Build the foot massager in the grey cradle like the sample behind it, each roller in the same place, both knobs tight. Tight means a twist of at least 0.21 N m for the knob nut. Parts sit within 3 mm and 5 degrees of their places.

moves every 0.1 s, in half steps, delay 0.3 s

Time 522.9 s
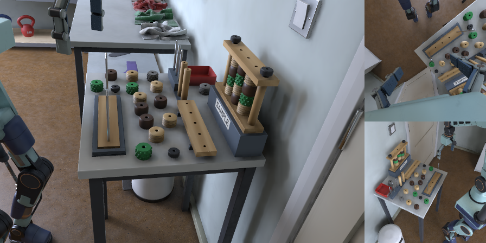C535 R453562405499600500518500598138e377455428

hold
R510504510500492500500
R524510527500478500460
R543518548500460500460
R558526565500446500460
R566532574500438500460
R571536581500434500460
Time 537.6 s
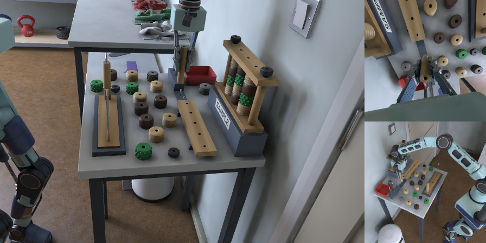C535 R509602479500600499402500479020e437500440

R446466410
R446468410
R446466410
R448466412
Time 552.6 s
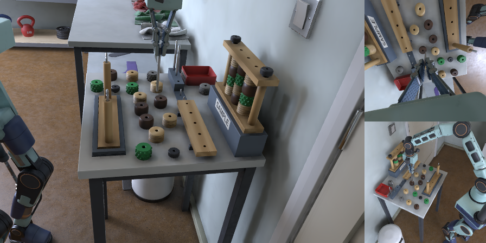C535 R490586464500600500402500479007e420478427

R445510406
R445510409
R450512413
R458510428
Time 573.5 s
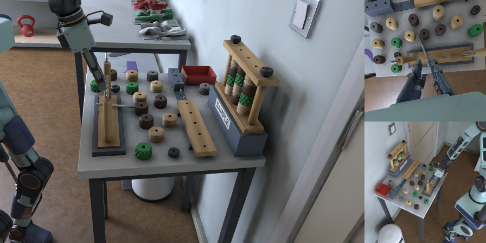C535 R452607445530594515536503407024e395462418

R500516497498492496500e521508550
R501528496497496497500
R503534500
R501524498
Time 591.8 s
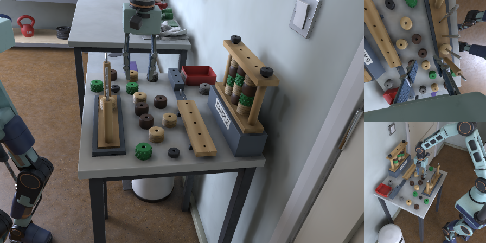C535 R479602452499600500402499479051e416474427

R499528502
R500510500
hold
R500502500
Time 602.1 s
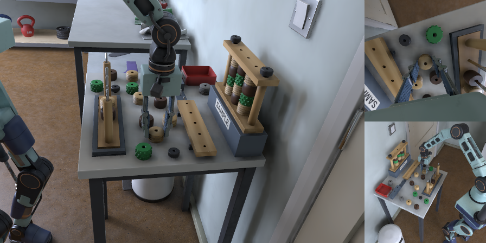C535 R495627421499600500402499479042e432497411

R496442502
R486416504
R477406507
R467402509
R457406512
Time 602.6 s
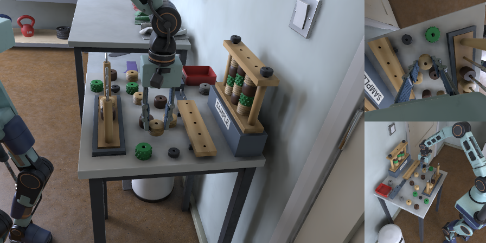C535 R494619421500600500402500479042e429493411

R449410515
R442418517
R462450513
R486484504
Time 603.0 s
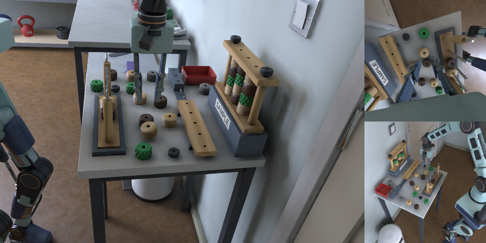C535 R486598423500600500402500479030e417478413

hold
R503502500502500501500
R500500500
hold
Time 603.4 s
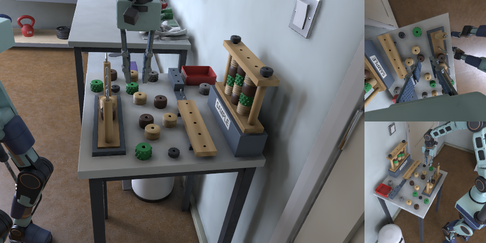C535 R480589425500600500402500479030e407470416

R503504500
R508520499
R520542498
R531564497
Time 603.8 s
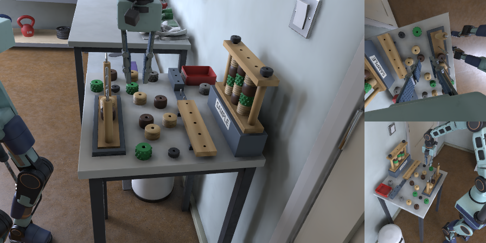C535 R480589425499600501402500479030e408470415

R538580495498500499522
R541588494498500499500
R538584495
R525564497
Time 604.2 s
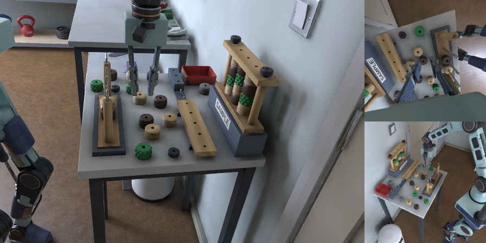C535 R485599425499600501402499479030e414475414

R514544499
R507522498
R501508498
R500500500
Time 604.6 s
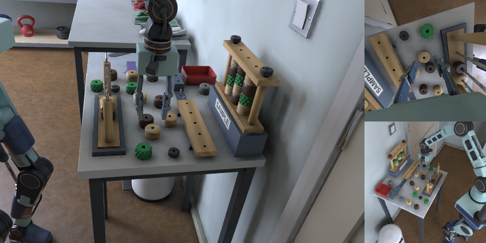C535 R492616424499600500402499478052e426487413

hold
hold
R500520500
R500540500
R500544500
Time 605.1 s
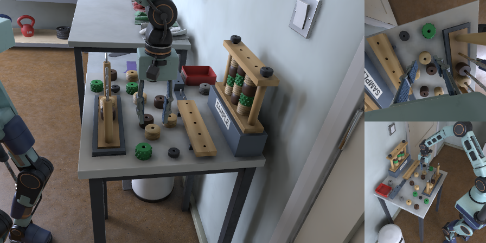C535 R492617424499600500402500479052e427489413

R500538500
R498522499
hold
hold
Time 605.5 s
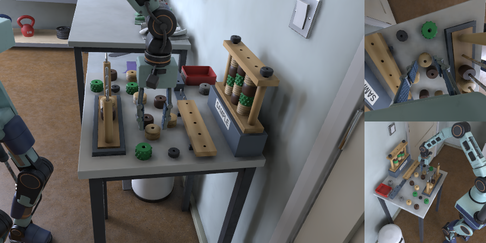C535 R492623424499600500402499478052e430493413

R500498500500500500478
R502500501
hold
R500502500
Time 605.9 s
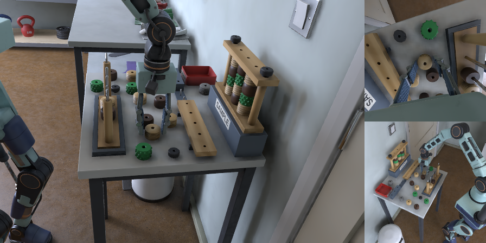C535 R492627424500600500402500479052e431495413

hold
hold
hold
hold
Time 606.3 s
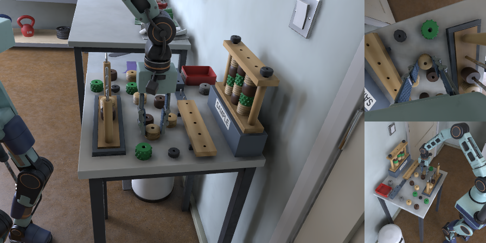C535 R492627424499600500402500479042e431495413

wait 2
R500474500
R497444500
R490418502
R482408503
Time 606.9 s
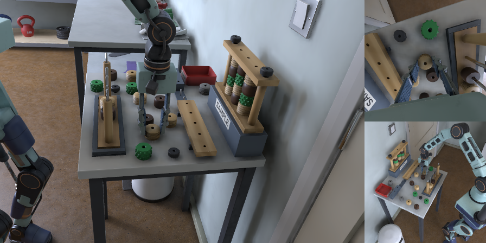C535 R492627424499600500402499479041e431495413

R472404506
R462406508
R456410510
R447414511
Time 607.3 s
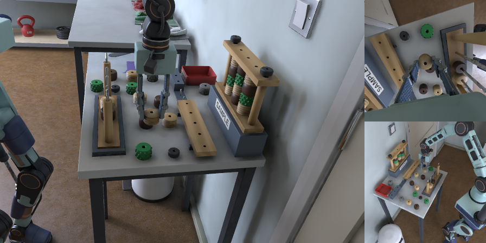C535 R490611424500600500402500478041e423485413

R440428513
R437446514
R447466511
R460482509
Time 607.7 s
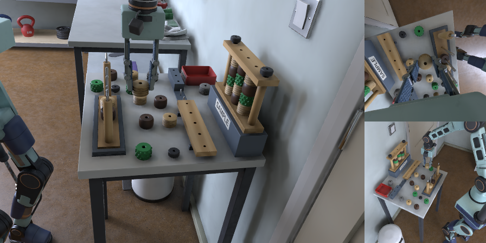C535 R481591426500600500402500479041e409471416

R477494507
R490498502
hold
hold
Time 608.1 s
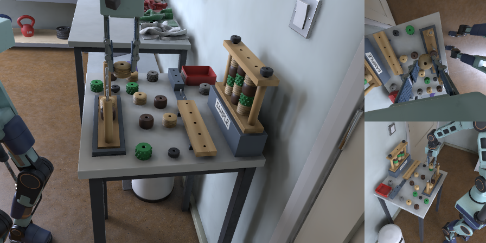C535 R469583429500600500402500479041e397463419

hold
R490502487
R479506472
R472510465
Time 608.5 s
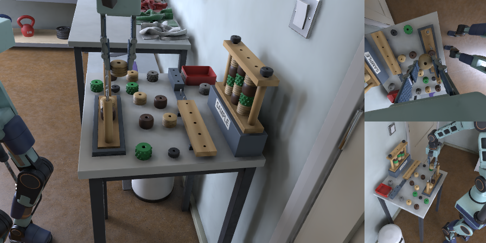C535 R468583429499600500402499478041e396462420

R475512467
R483514476
R493518489
R498524496
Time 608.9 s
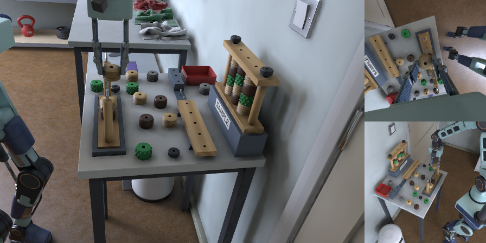C535 R463584423500600500402500479041e394461419

R500528500
R500538500
R498552499
R500574500
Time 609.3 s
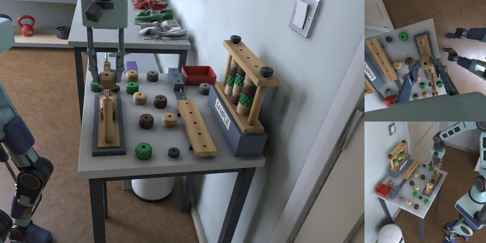C535 R462589421499600500402499478041e394462417

R500588500
R500594500
R500592500
R500572500
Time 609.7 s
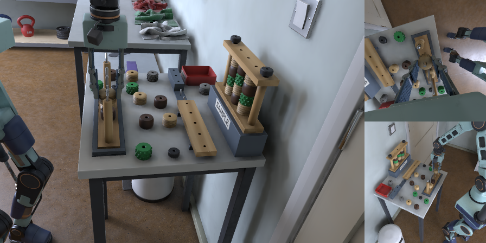C535 R462602421499600500402499478041e401466415

R500550500498500499513
R500524500
R500508500
hold
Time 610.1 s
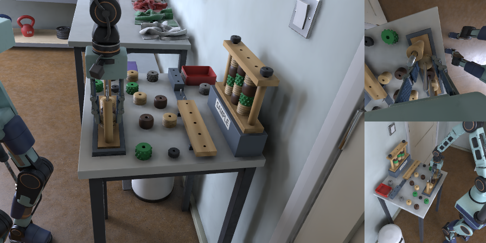C535 R462620421499600500402499478041e414476412

hold
hold
R500470500
R500438500
R501410498
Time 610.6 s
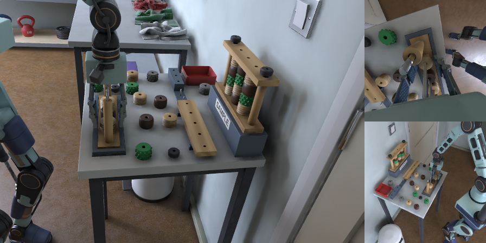C535 R462622421499600500402499478054e416477413

R504398498
R511394493502502501500
R517396488
R530406478502504501500
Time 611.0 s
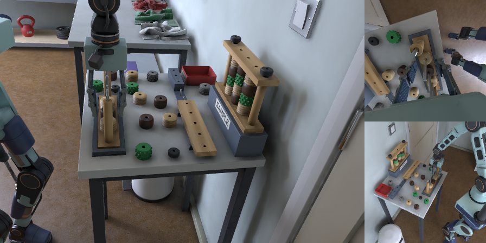C535 R462610421500600500402500479054e408471413

R544424471502506501500
R553454463502508501500
R560486458500508500500
R565524455500508500500
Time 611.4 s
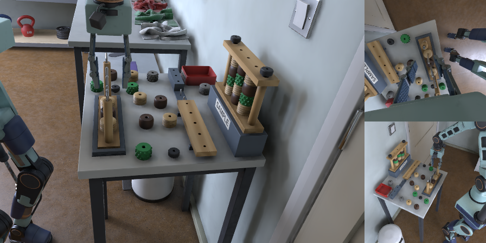C535 R466588418500600500402500480054e397464415

R564554456500508500500
R553580463500508500500
R540594470498506499500
R526606480498504499500
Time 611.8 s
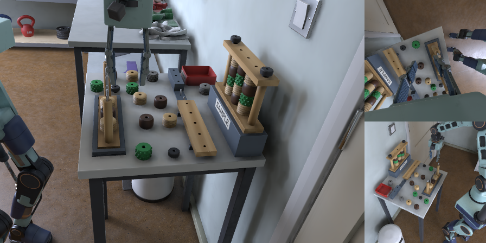C535 R478584409499600501401499486054e403469411

R517606488
R507586495
R500560500
R500532500
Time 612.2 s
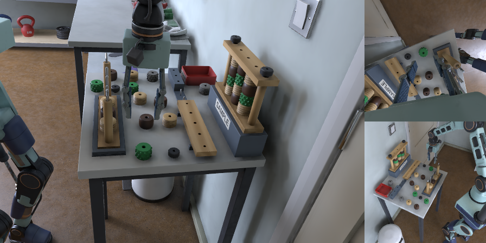C535 R487603403498600501400498491054e417482405

R500514500
hold
hold
R500500500
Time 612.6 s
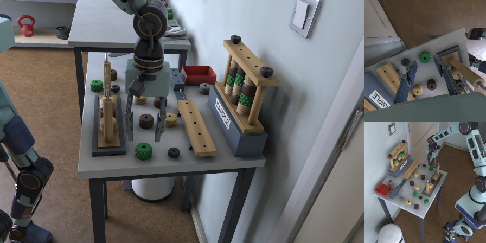C535 R488617402499600501400499491054e423489403

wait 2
R500520500
R501540498
R501544498
R500536500
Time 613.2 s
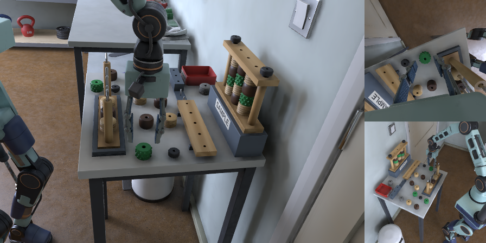C535 R488618402499600500400499491054e423489403

R499520502
R500508500
hold
R500500500500502500476
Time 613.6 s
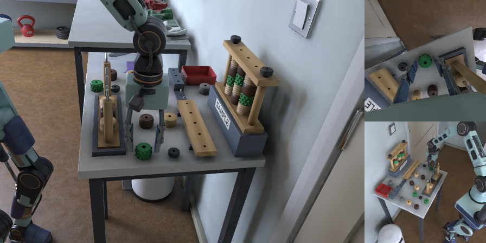C535 R488626402499600501400499491054e426494402

hold
hold
hold
hold
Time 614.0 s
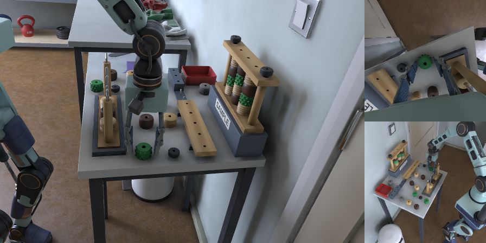C535 R488627402499600500400499491054e426494402

hold
hold
hold
R500472500
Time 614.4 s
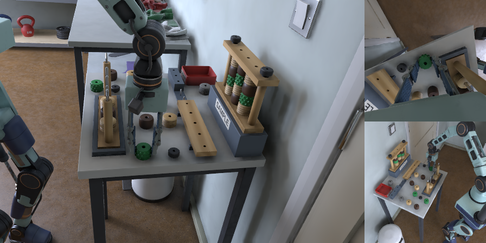C535 R488627402499600500400499492042e426494402

R499440502
R494414508500498500500
R489400514
R480398522500496500500
R472402531502494501500
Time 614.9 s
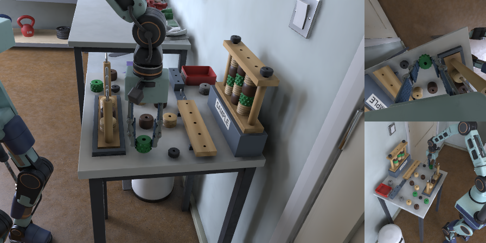C535 R488618402500600500400500492041e424491403

R462412544500494503500
R454422553500492503500
R444438563500490500500
R440454567502490501500
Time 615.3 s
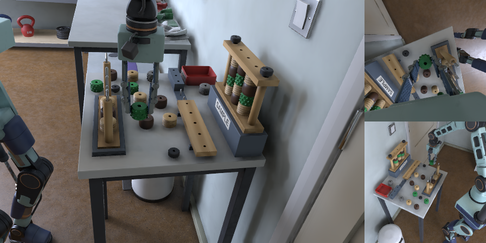C535 R483597408500600500401500488041e413477407

R451472558502490501500
R463484542500492503500
R480492522
R492496509
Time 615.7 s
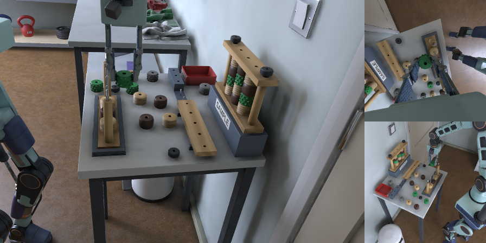C535 R471584421500600500402500481042e400465415

hold
hold
hold
R491502492
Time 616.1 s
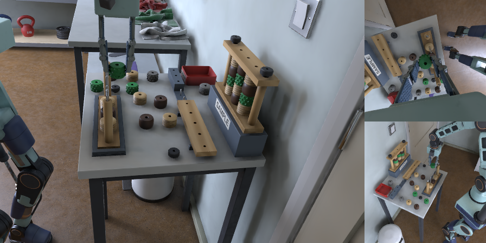C535 R467582426499600500402499479041e396462418

R480506484
R475510477
R476512478
R484514487
R492518494
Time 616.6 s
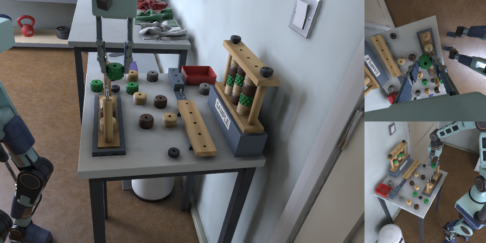C535 R465583424499600500402499479041e394462418

R498522499
R500528500
R500542500
R498560499
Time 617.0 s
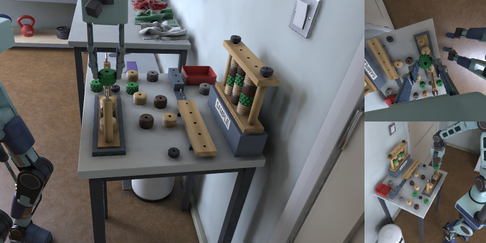C535 R462586421499600500402499479042e393462417

R500582500
R500596500
R500582500
R500560500501500498512
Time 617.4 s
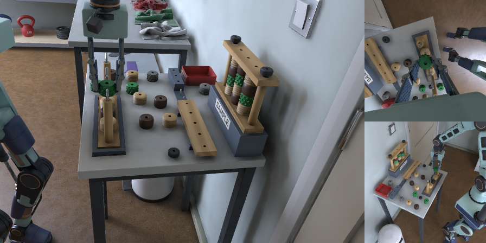C535 R462595421499600500402499479042e399465415

R500530500
hold
hold
hold
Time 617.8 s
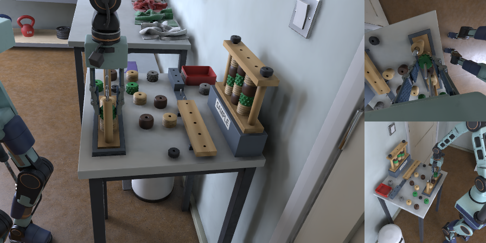C535 R462613421499600501402499479044e410473412

hold
hold
R500474500
R500444500
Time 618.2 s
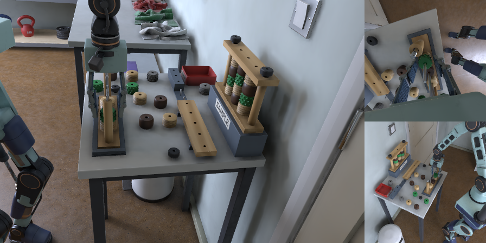C535 R462614421499600501402499479054e411473412

R500420500
R503408503500502500500
R512408507500508500500
R522424510499516502500
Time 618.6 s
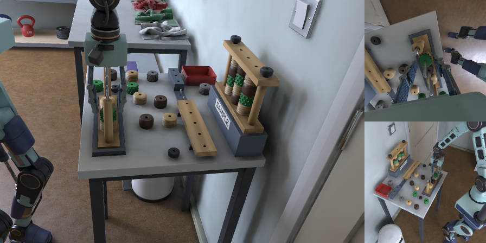C535 R462608421499600501402500479054e407470413

R537448517500526503500
R548478523502534501500
R563510528500544500500
R575532535500554500500
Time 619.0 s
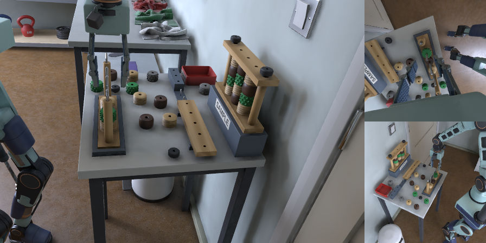C535 R464589422500600500401500485054e397463417

R576550536500554500500
R573562534500552500500
R569570533498550499500
R567574531498548499500
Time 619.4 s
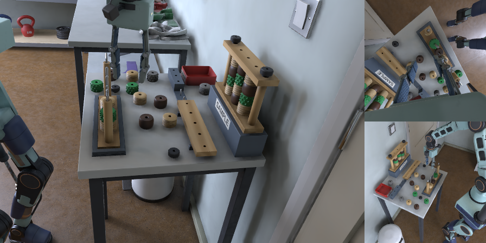C535 R475588427499600500401499512054e407468419

R564574529500544497500
R558570527500542497500
R546558522500536497500
R533540516500524497500
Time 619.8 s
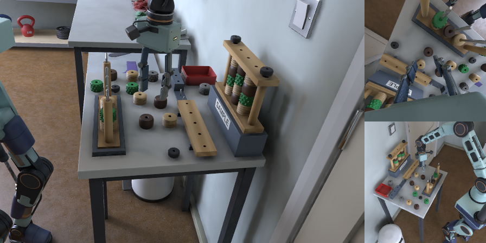C535 R492604435498600500415498552054e424482424

R518520507500512497500
hold
R501500498
R500500500
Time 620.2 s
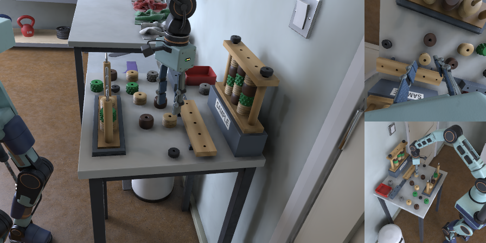C535 R503617440498600500431499573054e434494429

hold
hold
R500520500
R500540500
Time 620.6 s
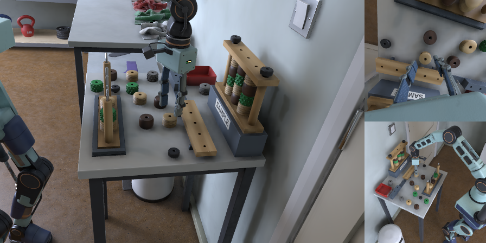C535 R503617440499600500432499574054e434495430

R502546501
R502536501
R500522500
hold
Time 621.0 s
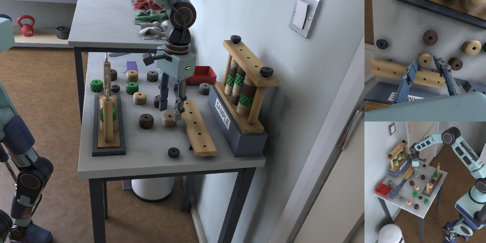C535 R503623440499600500432499574054e436497430

hold
R499500502500500500476
hold
hold
hold
